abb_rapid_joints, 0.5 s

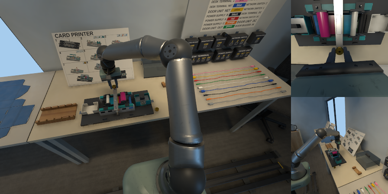R joints 12 49 56 86 -42 68 -133, 578 219 121, 0 0 -100, -6 100 0, 25. Torso joints 444. Base. Head -11 50. Camera 8 135 671, 62 -13 -77, -20 -98 0
MoveAbsJ [12.1,48.7,56.1,85.5,-42.0,68.4,-133.0], vmax, fine, tool0;
g_MoveTo 24.7;
Set_torso [444.3];
Set_base [0.0,0.0,0.0];
Set_head [-11.5,50.4];

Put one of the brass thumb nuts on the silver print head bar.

MoveAbsJ [12.4,50.0,56.7,86.2,-43.8,67.7,-131.8], vmax, fine, tool0;
g_MoveTo 0.2;
Set_torso [445.3];
